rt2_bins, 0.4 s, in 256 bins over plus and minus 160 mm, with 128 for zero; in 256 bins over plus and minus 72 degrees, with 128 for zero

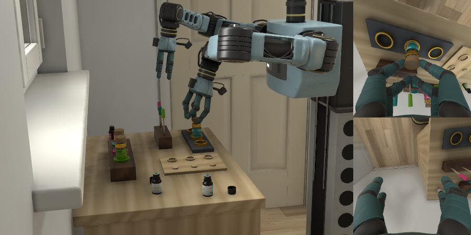R 468 -233 201, 17 -1 -99, 9 100 0, 112, tips 19 -66 131, 19 66 131, -19 66 131, -19 -66 131. L 408 16 90, 36 10 -93, -26 96 0, 22, tips 19 19 130, 19 -19 131, -19 -5 126, -19 5 126. Base. Camera 684 1572 522, -14 -95 -26, -99 15 -3

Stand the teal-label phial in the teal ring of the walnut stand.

0 128 128 128 128 128 128 0 128 128 128 128 128 128 128 128 128 128 128 128 137 131 161 128 127 128 238 128 128 128 128 128 128 128 128 128 128 128 128 128 128 128
